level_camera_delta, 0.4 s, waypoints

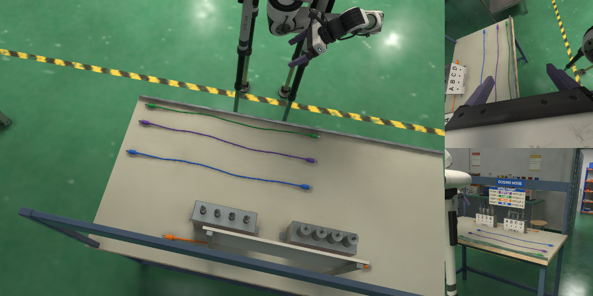R 261 985 820, -72 69 -2, 13 16 98, 110. Base. Camera 2149, 1 91 41, 100 -1 0

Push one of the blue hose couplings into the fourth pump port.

R497530432500500500460 B500500500
